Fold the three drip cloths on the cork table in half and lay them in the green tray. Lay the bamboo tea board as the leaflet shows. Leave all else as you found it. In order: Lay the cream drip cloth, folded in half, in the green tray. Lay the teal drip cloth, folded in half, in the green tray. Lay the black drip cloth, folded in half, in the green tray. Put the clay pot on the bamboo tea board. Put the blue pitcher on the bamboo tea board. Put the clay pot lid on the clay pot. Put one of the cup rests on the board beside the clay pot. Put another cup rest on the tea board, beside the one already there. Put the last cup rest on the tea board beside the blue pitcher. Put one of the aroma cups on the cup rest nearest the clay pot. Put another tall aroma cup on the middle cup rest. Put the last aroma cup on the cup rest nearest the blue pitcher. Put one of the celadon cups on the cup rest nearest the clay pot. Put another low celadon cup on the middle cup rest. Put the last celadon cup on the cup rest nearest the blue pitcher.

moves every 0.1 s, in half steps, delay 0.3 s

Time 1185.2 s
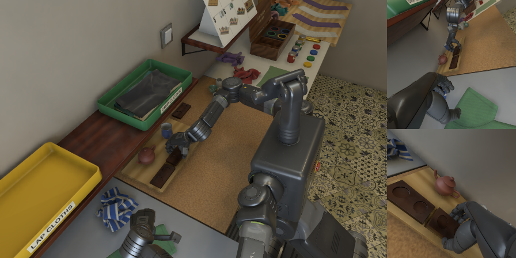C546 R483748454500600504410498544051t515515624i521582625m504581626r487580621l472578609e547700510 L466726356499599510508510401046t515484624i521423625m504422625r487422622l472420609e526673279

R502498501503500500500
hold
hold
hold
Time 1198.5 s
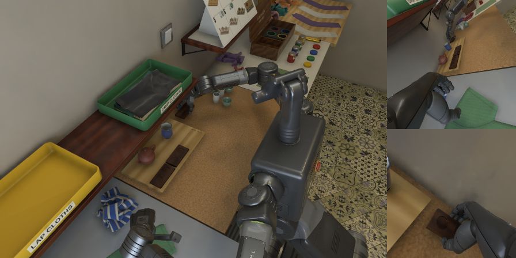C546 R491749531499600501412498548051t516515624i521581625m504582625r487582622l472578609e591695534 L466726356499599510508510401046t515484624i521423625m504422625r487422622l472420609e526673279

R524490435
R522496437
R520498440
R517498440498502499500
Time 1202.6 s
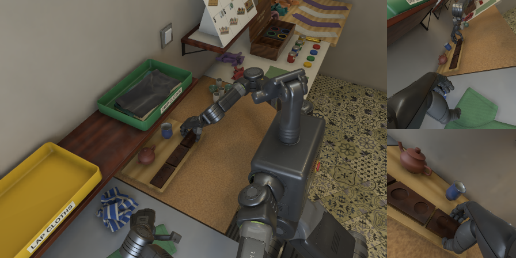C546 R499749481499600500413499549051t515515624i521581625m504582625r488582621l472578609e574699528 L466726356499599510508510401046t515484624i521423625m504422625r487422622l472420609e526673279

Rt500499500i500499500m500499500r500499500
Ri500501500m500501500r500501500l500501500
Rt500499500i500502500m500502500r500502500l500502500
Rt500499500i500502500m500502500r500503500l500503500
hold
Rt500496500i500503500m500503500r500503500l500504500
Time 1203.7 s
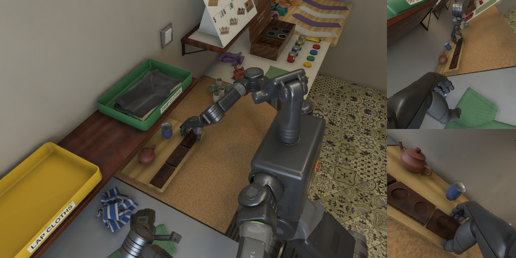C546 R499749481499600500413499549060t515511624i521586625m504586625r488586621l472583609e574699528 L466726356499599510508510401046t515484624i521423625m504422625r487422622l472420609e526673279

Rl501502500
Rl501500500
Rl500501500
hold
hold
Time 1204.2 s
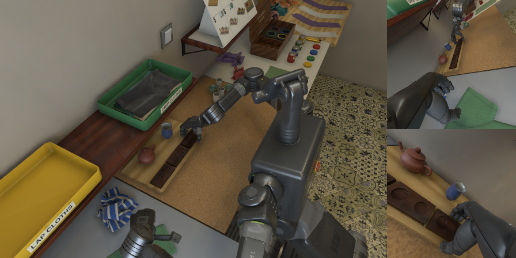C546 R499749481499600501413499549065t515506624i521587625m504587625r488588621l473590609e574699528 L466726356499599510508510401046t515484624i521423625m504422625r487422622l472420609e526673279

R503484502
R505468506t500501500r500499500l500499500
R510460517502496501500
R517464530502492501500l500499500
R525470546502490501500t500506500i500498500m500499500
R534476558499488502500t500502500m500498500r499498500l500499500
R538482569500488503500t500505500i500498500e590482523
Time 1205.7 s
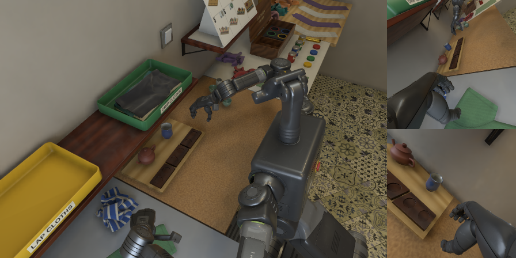C546 R511738506497600501406497533058t515510624i521583625m504583625r487584621l473585609e606691536 L466726356499599510508510401046t515484624i521423625m504422625r487422622l472420609e526673279

R530496567500482503500t499500500i501500500m500499500r500498500l500498500
R528496566500484503500i500499500m500499500l500499500
R528496566502484501500t500500501r500498500l500499500
R528498566500484500500t501500500m500499500
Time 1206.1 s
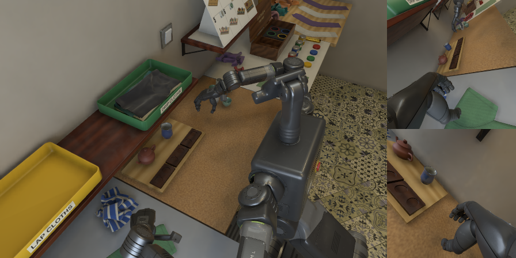C546 R517737518495600501403495522053t515513624i521581625m504582625r487583621l473585609e620690534 L466726356499599510508510401046t515484624i521423625m504422625r487422622l472420609e526673279

R530498567500484500500l500499500
R529500564500484500500t500504500i500498500m500499500
R531500566502486501500t499500500i501500500r500499500l500499500
R529502564500486500500i500499500m500499500
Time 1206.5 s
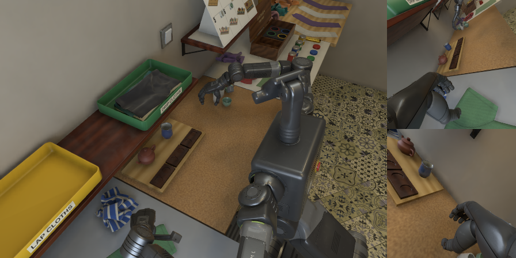C546 R523737532494600501401494511052t515514625i521581625m504581625r487581621l473583609e628688532 L466726356499599510508510401046t515484624i521423625m504422625r487422622l472420609e526673279

R529504564500486500500t500499500m500499500l500499500
R526504555500488500500m500499500
R524504548500490500500
R518502536500492500500
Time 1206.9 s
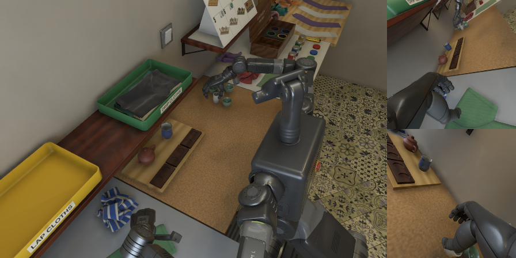C546 R529737544493600500400493501050t515515625i521580626m504580625r487580621l473582609e632688531 L466726356499599510508510401046t515484624i521423625m504422625r487422622l472420609e526673279

R512502527500494500500
R506500515
hold
hold
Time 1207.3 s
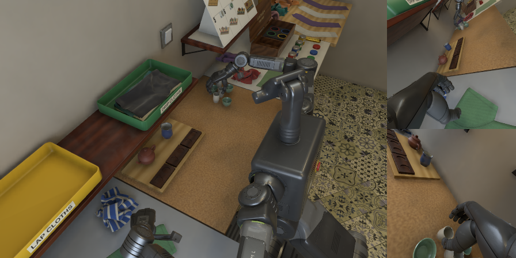C546 R533738554493600499400493493050t515514625i521579626m504579625r487580621l473581609e632688531 L466726356499599510508510401046t515484624i521423625m504422625r487422622l472420609e526673279

hold
hold
hold
R498500499
hold
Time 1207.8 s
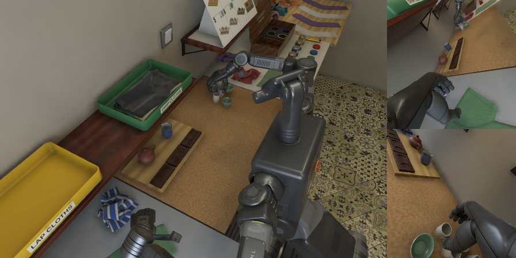C546 R534738556493600499401493492050t515514625i521579626m504579625r487580621l473581609e632688531 L466726356499599510508510401046t515484624i521423625m504422625r487422622l472420609e526673279

R498500499
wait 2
R500502500i500499500r500499500
R501508498t500501500
R501514498m500499500
R501518498l500499500
R500518500
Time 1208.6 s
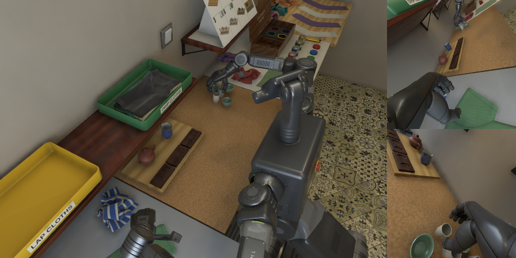C546 R534738556493600499401493492050t515514625i521579626m504579625r487580621l473581609e632689531 L466726356499599510508510401046t515484624i521423625m504422625r487422622l472420609e526673279

R500520500
R500518500
R501514498i500499500r500499500
R501510498
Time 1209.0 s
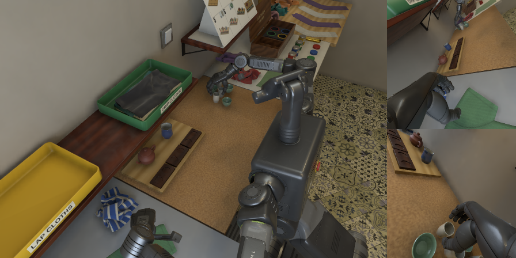C546 R534742556493600499401493492048t515515625i521578626m504578625r487579621l473581609e632689531 L466726356499599510508510401046t515484624i521423625m504422625r487422622l472420609e526673279

R501508498
hold
hold
hold
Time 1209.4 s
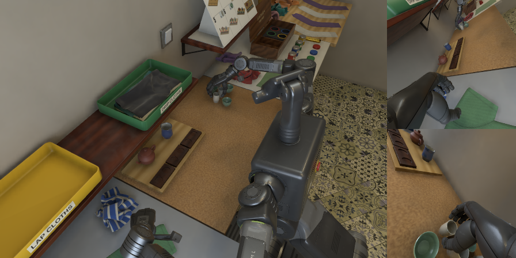C546 R534745556493600499401493492048t515515625i521578626m504578625r487579621l473581609e632690531 L466726356499599510508510401046t515484624i521423625m504422625r487422622l472420609e526673279

Rt500503500i500497500m500497500r500498500l500497500
Ri500498500m500499500r500497500
Rt500509499i500495499m500498499
Rt500501500i500499500m500499500
Rt500505499i500496500m500497500r500497500l500497500
Rt500500501i500499500m500499500r500498500
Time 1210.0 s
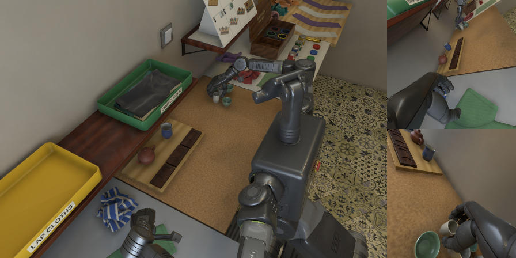C546 R534746556493600499401493492043t515518625i521576626m504577625r487576621l473578609e632690531 L466726356499599510508510401046t515484624i521423625m504422625r487422622l472420609e526673279

Rt500502500r500498500
Rt500507499i500497500m500498500
Rt500502500m500496500r500496500l500497500
Rm500496500
Rt500501500i500499500m500501500r500495500l500495500
Rt501506499i500498500m500501500r500499500l500499500
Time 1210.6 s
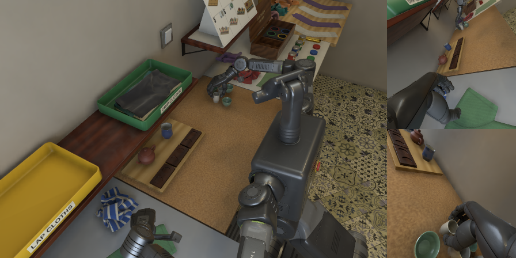C546 R534746556493600499401493492035t515523624i521572625m504574625r487573621l472575609e632690531 L466726356499599510508510401046t515484624i521423625m504422625r487422622l472420609e526673279

Rr500498500l500498500
Rt500505499i500496499m500498500r500498500l500497500
Rr500497500
Rt500505499i500495499m500497500
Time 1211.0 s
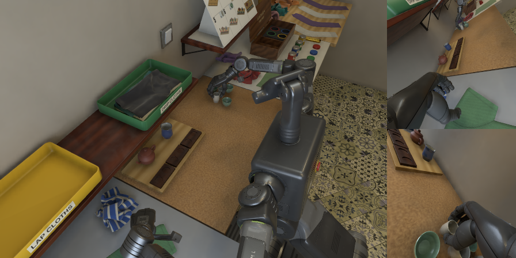C546 R534746556493600499401493492031t515525624i521570625m504573625r487569621l472571609e632690531 L466726356499599510508510401046t515484624i521423625m504422625r487422622l472420609e526673279

Rt501507498i500495499
Rt501509498m500498499
Ri500495499
Ri500494499m500497499l500499500
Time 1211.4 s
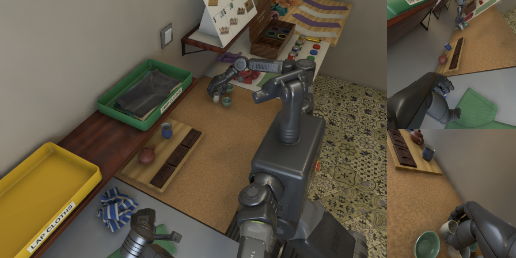C546 R534746556493600499401493492029t515526624i521569625m504572625r487566621l472568609e632690531 L466726356499599510508510401046t515484624i521423625m504422625r487422622l472420609e526673279

hold
Rr500499500
hold
hold
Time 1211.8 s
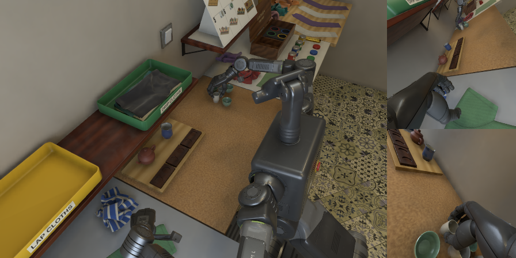C546 R534746556493600499401493492028t515527624i521569625m504572625r487566621l472568609e632690531 L466726356499599510508510401046t515484624i521423625m504422625r487422622l472420609e526673279

R498482499
R496466495
R492458484500502500500
R487466470500506500500
R480474453500508500500
R474480438500510500500e499490502
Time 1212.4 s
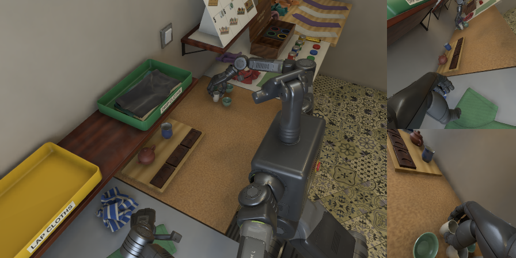C546 R534743555493600499401493492028t515527624i521569625m504571625r487565621l472567609e632689531 L466726356499599510508510401046t515484624i521423625m504422625r487422622l472420609e526673279

R466484425500510500500
R462486417500510500500t501509498
R464494415500508500500t501511497i499493498
R464494421500508500500t501512497i499492498m500496499
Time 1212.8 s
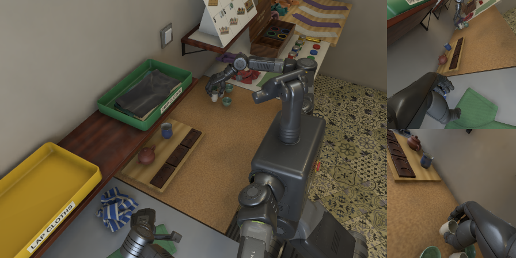C546 R530738547493600500400493497028t515527624i521569625m504571625r487565621l472567609e632688531 L466726356499599510508510401046t515484624i521423625m504422625r487422622l472420609e526673279

R466496425500508500500t501513497
R467496428500510500500
R467498430499508502500
R466498429499508502500e454500511
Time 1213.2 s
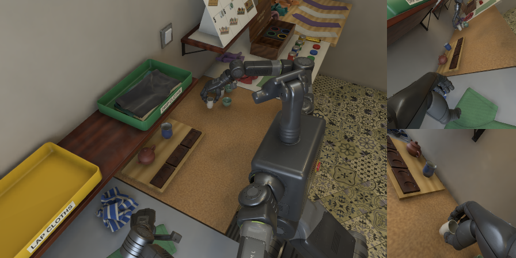C546 R523736531493600500400493503028t515527624i521569625m504571625r487565621l472567609e628688532 L466726356499599510508510401046t515484624i521423625m504422625r487422622l472420609e526673279

R467498430500508500500
R467496430500508500500
R468498429500508500500
R469498432500508500500
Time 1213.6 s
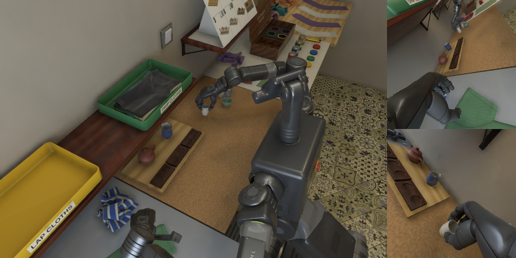C546 R516736517493600501401493509027t515528624i521569625m504571625r487565621l472567609e620689534 L466726356499599510508510401046t515484624i521423625m504422625r487422622l472420609e526673279

R467498430500508500500
R466498429500508500500
R466498429500508500500
R467498430500508500500e416502489
